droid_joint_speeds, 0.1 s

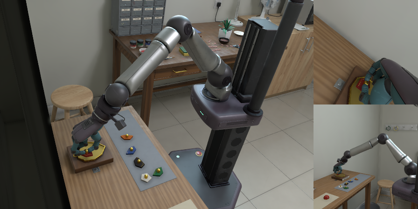R joints -10 49 25 71 -47 32 41, 684 272 39, 0 0 -100, 97 23 0, 2, tips 18 34 106, 19 57 108, 6 45 65, -10 42 57, -22 41 52. Torso joints 574. Camera 699 938 721, -29 -77 -57, -96 27 11

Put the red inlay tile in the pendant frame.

[0.00, 0.00, 0.00, 0.00, 0.00, 0.00, 0.00, 1.00, 0.000, 0.000, 0.000, 0.000, 0.000, 0.000, 0.000, 0.000, 0.000, 0.000, 0.000, 0.000, 0.000, 0.000, 0.000, 0.000]
